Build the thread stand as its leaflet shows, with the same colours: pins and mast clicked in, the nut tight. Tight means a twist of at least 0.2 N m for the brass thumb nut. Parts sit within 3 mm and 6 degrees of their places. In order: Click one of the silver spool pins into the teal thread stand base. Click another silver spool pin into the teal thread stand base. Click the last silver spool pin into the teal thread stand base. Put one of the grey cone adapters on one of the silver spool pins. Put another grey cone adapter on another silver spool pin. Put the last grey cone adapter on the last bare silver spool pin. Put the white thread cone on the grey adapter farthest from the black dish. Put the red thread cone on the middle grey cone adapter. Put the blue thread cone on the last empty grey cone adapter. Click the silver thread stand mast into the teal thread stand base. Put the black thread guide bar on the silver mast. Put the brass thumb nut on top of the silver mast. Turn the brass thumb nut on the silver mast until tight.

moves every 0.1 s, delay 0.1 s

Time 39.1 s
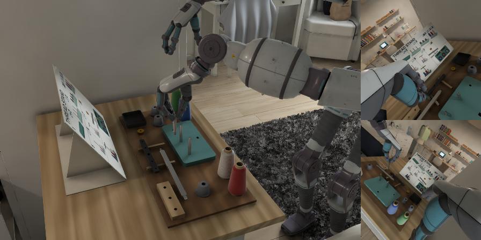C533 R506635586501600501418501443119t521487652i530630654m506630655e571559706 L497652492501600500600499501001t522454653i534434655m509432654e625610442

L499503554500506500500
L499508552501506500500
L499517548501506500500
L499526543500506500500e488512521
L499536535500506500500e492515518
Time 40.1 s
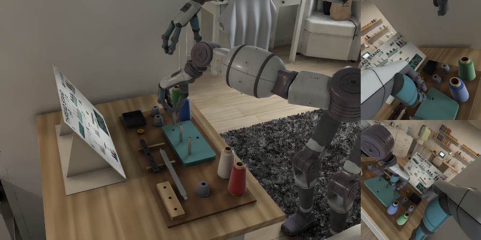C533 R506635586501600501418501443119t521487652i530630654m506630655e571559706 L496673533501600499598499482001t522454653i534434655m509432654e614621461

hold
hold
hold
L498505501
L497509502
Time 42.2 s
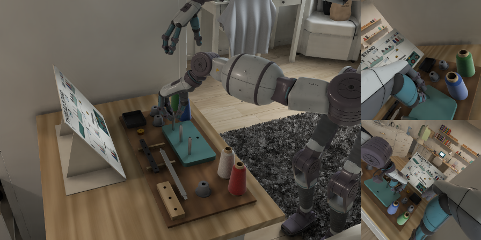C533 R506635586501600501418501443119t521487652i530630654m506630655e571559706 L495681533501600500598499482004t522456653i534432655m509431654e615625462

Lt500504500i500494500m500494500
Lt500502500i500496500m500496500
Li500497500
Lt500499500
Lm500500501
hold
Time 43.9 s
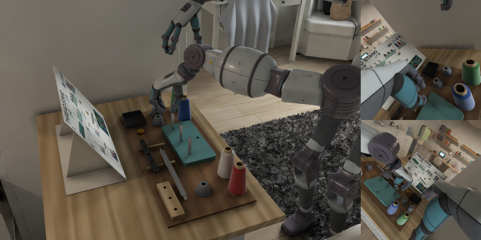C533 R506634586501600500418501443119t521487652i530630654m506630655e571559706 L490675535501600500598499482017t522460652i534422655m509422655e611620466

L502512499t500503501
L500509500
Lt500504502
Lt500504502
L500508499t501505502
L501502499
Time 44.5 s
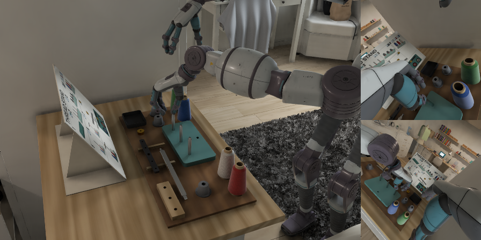C533 R507635586501600501418501443119t521487652i530630654m506630655e571559706 L490676535501600500598499482017t521460653i534422655m509422655e611621466

L504497498
L511499497t501505501
L517505496t500498500i499502500m500502500
L514513497t500495499i499501500
L506517499t500491498i499502499m499503499
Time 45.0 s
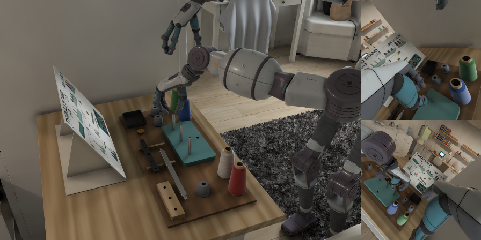C533 R506635586501600500418501443119t521487652i530630654m506630655e571559706 L494676533501600500598499482021t522464654i534423655m509423655e614623462

L500513500t500498499i500501500m500501500
Lt500497499i500502500m500502499
Lt500497500
Lt500501500i500501500m500501500
Lt500499501i500503500m500504501
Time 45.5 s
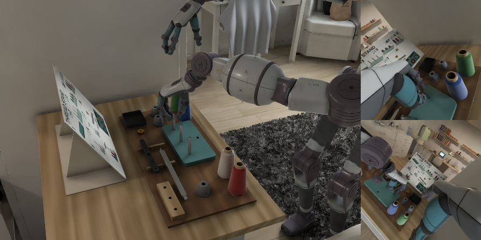C533 R506635586501600500418501443119t521487652i530630654m506630655e571559706 L496681533501600500598499482010t522456653i533426654m509426654e615625462

Lt500497500i500504500
Lt500496500i500505500m500505500
L500501500t500496500i500505500m500506500
Lt499501500i500505500m500500499
Lt500499500i500501500m500501499
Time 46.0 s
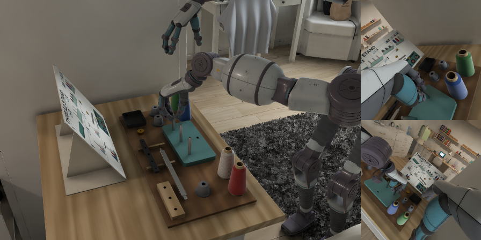C533 R506635586501600500418501443119t521487652i530630654m506630655e571559706 L496681533500600500598499482003t522454653i533431655m509431655e616625462

L501499500t500495498i500501499m499503498
L500497500t500496499i500500499m500503499
Lt500496499i500501499m500503499
L500498500i499502499
Lt500496499
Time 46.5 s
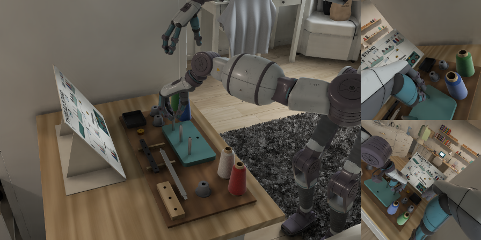C533 R506635586501600500418501443119t521487652i530630654m506630655e571559706 L496681533501600500598499482002t522454653i534431654m509431655e616625462

Lm500503499
L500498500t500497499
L500493500t500499500i500501500m500501500e498494497
L500488500t500501500i500499500m500499500
L499484502500501500500
L496486506500503500500
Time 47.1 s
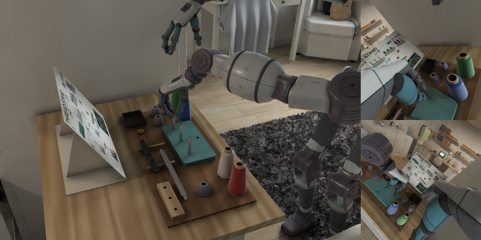C533 R506634586501600500418501443119t521487652i530630654m506630655e571559706 L496677533500600500598500482003t522454653i533431654m509431655e615623461

L488492515500507500500t500503500i500496500m500496500
L480497523500512499500t500507500i500493500m500493500
L475502528500515499500t500510500i500490500m500490500
L475507528500516500500t500511500i500489500m500489500e477484528
L480517525500516501500t500511500i500489500m500489500e479480524
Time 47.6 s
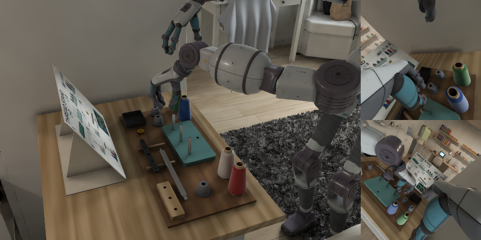C533 R506635586501600501418501443119t521487652i530630654m506630655e571559706 L487675543502600500593498463020t522462653i533422654m509422655e607619470

L484522518500516501500t500511500i500489500m500489500e482482522
L489524511501513500500e489495520
L493520506501509500500
L497512503
L500503501500501501500
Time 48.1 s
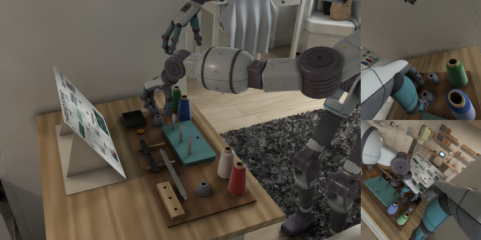C533 R506635586501600501418501443119t521487652i530630654m506630655e571559706 L480685551502600500582499443045t521475653i533409654m510409655e599614482

hold
hold
L500509499t500497500i500501500m500502499
L499517499t500495500i500504500m500505499
L499520499t500496500m500504500
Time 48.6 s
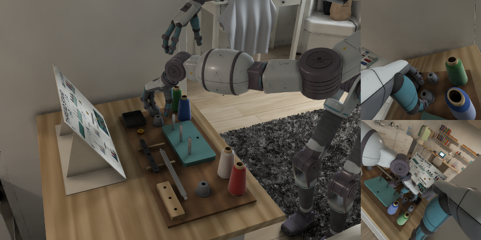C533 R506634586501600501418501443119t521487652i530630654m506630655e571559706 L481687551501600500582499443043t521473653i533410654m509410654e599615482

L500517499t500501500i500500501m500499500
L500510499t500496499i500501500m499501500
Lt500499500
Lt500498500m500501500
Lt500495499i500504499m500502499
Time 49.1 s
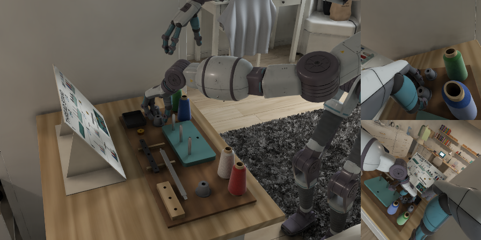C533 R506634586501600500418501443119t521487652i530630654m506630655e571559706 L480693550501600500582499443036t522469653i533413654m509413654e600618485

Lt500499500i500502500m500502500
Lt500497501i500503501m500504501
Li500502501
Lt500497500i500504500m500504500
Lt500495500i500506500m500505500
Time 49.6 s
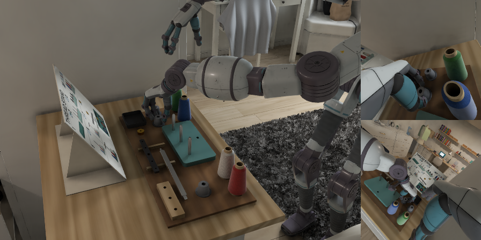C533 R506635586501600500418501443119t521487652i530630654m506630655e571559706 L480693550501600500582499443029t522466654i533417655m509417655e600618485

Lt500499500i500506500m500505500
Lt500497499i500501499m500501499
Lt500491497i500503498m500502498
Lt501485496i499504498m500504498
Lt501485496i499507498m500506498
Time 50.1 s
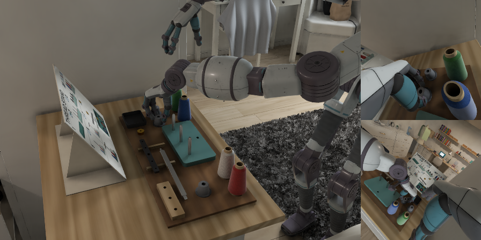C533 R506635586501600501418501443119t521487652i530630654m506630655e571559706 L480693550501600500582499443025t521464653i534419654m509419654e600618485

L500499500t501487497
L501491500
L501480499500499500500e499488490
L503468496500495500500e500482482
L506461493500490500500e502479476
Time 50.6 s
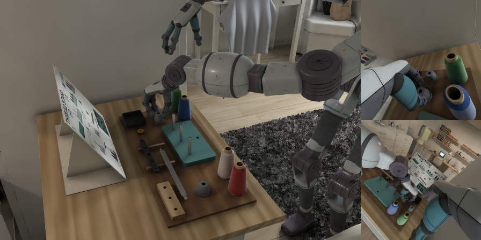C533 R506635586501600500418501443119t521487652i530630654m506630655e571559706 L481688550500600499583499444024t522464653i534419654m509420654e600616483

L511457489500486500500e506479470
L515457482500483500500e509479466
L522468474501482499500e516486462
L528481469501483499500e521493462
L525493471500486499500e520499468
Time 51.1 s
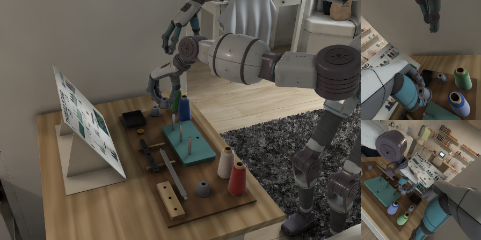C533 R506635586501600500418501443119t521487652i530630654m506630655e571559706 L489668541500600500595500470024t522464653i534419654m509420654e604606466

L519498478500490499500e515501478
L510502489500495499500e508501489
Le502499497
L500500501
L500501500
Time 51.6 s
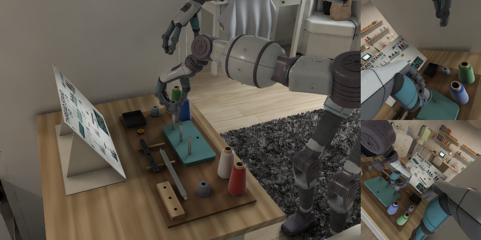C533 R506635586501600501418501443119t521487652i530630654m506630655e571559706 L496667533500600500598500482024t522464653i534419654m509420654e611606456

hold
hold
L500506500
L499511499
L499514499t502487497
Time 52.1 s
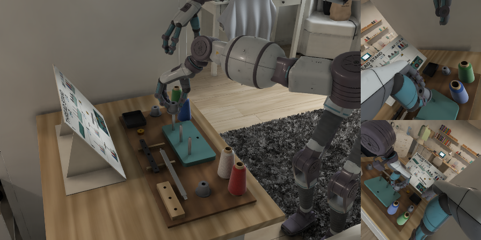C533 R506635586501600501418501443119t521487652i530630654m506630655e571559706 L496668533501600500598499482024t522464653i534419654m509420654e611607456

L499512500
L500514500
L501517500
L500523500
L499528501e501512506
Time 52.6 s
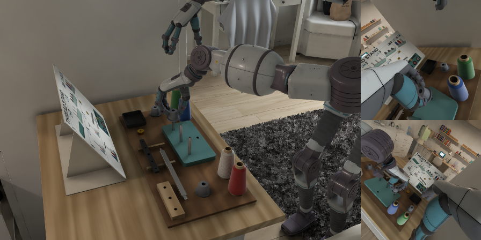C533 R506635586501600501418501443119t521487652i530630654m506630655e571559706 L495676533501600500598499482024t522463653i534419654m509420654e612611457

L500526501e501510505
L500520500
L500515499
L500513500
L500508500
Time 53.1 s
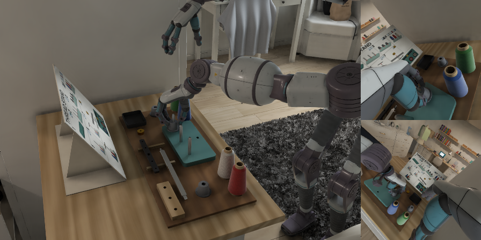C533 R506635586501600501418501443119t521487652i530630654m506630655e571559706 L495688533501600500598499482024t522464653i534419654m509420654e612616460

L500503500
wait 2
Lt501494498i499504499m500503499
Lt500501500i500501500m500501500
Li500499500m500499500
hold
Lt500500499i500499500m500498500
Lt500501500i500498500
Lt500505500i500495500m500494500
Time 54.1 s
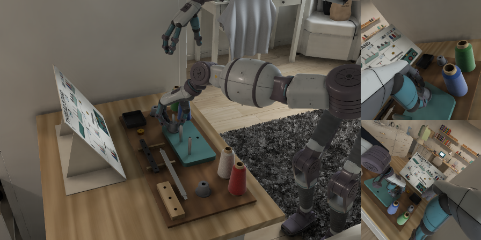C533 R506635586501600501418501443119t521487652i530630654m506630655e571559706 L495689533501600500598499482028t522466653i534417654m509418654e613618460

Lt500506500i500494500
Lt500504500i500497500
Li500501500
R502502503500501500500 L500495500t500503500i500498500m500497500
R505507508500504500500 L500487500t500504500i500497500m500496500
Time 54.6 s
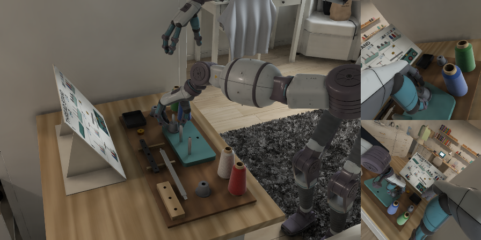C533 R506635586501600500418501443119t521487652i530630654m506630655e571559706 L495689533501600500598499482038t522471653i534413654m509412654e613618460

R511512516500507500500 L500475501
R516518523499511500500 L499464504500501500500e494480496
R520522529500513500500 L494465514500503500500e488479504
R522525532500514500500 L486478529500506500500e481485520
R521527533500515500500 L480493540500508499500e476494532
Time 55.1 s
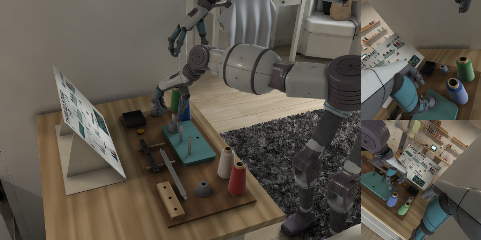C533 R514643597501600500409501459119t521487652i530630654m506630655e576545708 L493675537500600500598500479045t522475653i534409654m509409654e610610459

R519525532500514500500 L476497544499509500500e475496538
R517522527500512500500 L477501545499510500500e477498542
R513515519500509500500 L478503544500510501500e479499544
R508508511501506500500 L480510540501510501500e483502544
R504504505 L483522534500510501500e488509542
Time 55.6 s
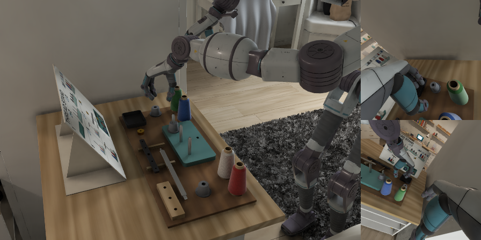C533 R523654611500600499402500479119t521486652i530630654m506630655e583538710 L482674560501600500592499462046t522475653i534409654m509409654e598608480

L487526524500509501500
R499501500 L492524514500506501500
L496516506500503501500
hold
hold
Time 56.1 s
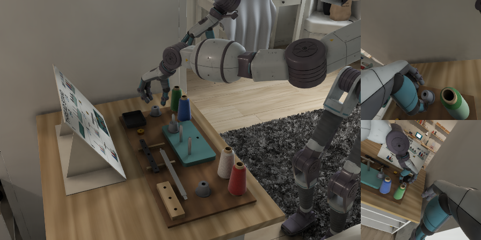C533 R523654612501600500402501480119t521486652i530630654m506630655e583538709 L477685569501600499587499451046t522475653i534409654m509409654e594613496

hold
hold
hold
L499509500t500498500i500501500m500501500
L499517500t500495500i500505500m500505500
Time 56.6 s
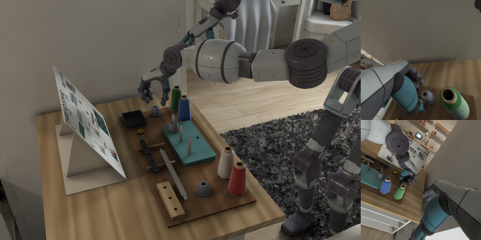C533 R523654612501600500402501480119t521486652i530630654m506630655e583538710 L477685569500600499587499451046t522475653i534409654m509409654e594613496

L500521500
R500500500 L499518499t500498500i500501500m500501500
L499511500t500494499i499502499m500502499
Lt500502500i499500500m499500500
Lt500497500i500502500m500502500
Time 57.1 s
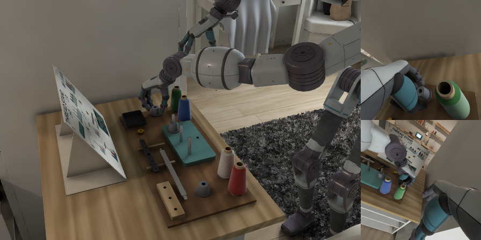C533 R523654612501600500402501480119t521486652i530630654m506630655e583538710 L476694569501600500587499451034t522468652i533414654m509413654e595617500

Lt499502501i501499501m500500501
Lt500497500i500503500m500503500
Lt500497500i500505500m500505500
Lt500496500i500505500m500505500
Lt500497500i500505500m500504500
Lt500502500i500499500m500505500
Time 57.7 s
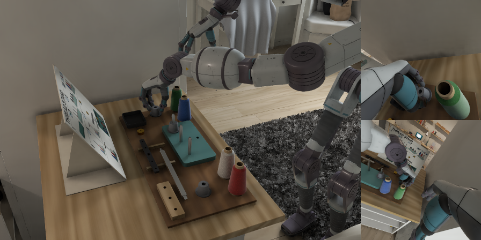C533 R523654612501600500402501480119t521486652i530630654m506630655e583538710 L476693569500600499587499451028t522466653i534418655m509419654e595617500

Lt499500500i500501500m500501500
Lt500494499i500503499m500501499
Lt501488498i499506499m500502499
Lt501493499i499503499m500501499
Lt501494499i499504499m500502499
L500498500t501492498i499505499m500504499
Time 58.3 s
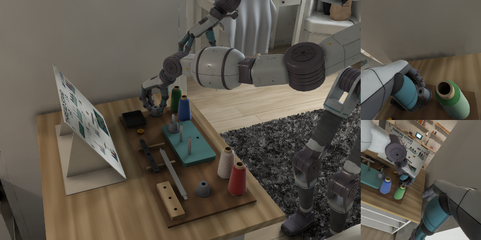C533 R523654612501600500402501480119t521486652i530630654m506630655e583538710 L476693569500600499587499451025t521465653i534419655m509420654e595617500

L500491499
L501481499t501491498i500506499m500505499e498489490
L502471496500498500500t501491498e498484483
L504463491500496500500e499482477
L506457486501494499500t501490498i499506498e501480472
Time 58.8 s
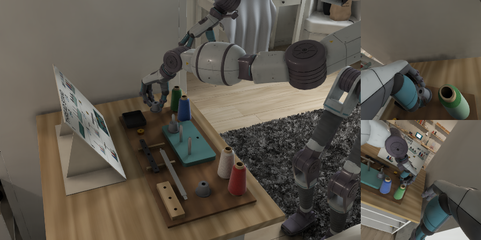C533 R523654612501600500402501480119t521486652i530630654m506630655e583538709 L477686569500600499588500452024t522465653i534420655m509421655e594613496

L508453483501493499500t501488497i499507498e503477469
L512457476500492500500t501487497m499506498
L516463468500491500500t501486497i499508498
L519476459500491499500
L521487454500492499500e520493457
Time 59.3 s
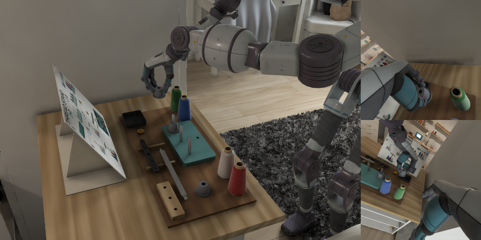C533 R523654612501600500402501480119t521486652i530630654m506630655e583538709 L482664557499600500594500465024t521465653i534420655m509421654e597603478

L522496452500492499500e523496457
L523499451500492499500e525499459
L524502451500493498500e527502461
L523501451500493499500e528501464
L521505454500492499500e527502468
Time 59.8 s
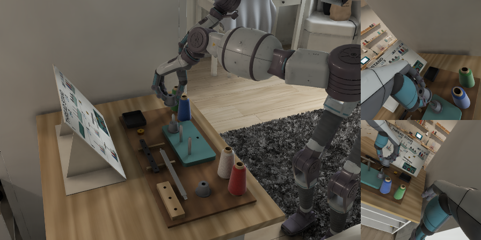C533 R523654612501600500402501480119t521486652i530630654m506630655e583538709 L494661532500600500598500479024t521465653i534420655m508421654e610602455

L519510460500492499500e525504474
L513515472500494499500
L506515485500497499500t501491498i499506499m500503499
L502512495500498499500
hold
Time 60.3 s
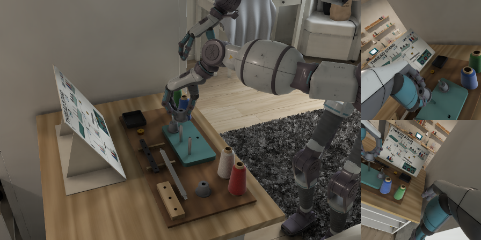C533 R523654611500600500402501480119t521486652i530630654m506630655e583538710 L502666515500600500599500490024t521465653i534420655m508421655e621605444

Lm500504498
hold
hold
hold
L500505500
